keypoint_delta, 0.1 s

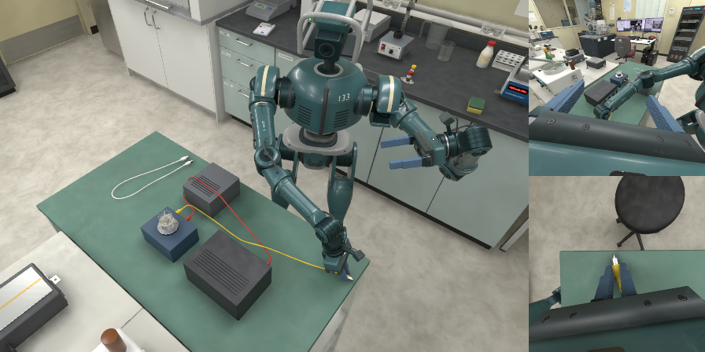R 265 1070 606, 36 92 -18, -45 0 -90, 13. L 329 646 716, -97 24 3, 9 27 96, 110. Base. Camera 1085, 0 71 70, 100 -1 0

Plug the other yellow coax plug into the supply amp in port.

R496483505494500487504500509 L500500500 B500500500
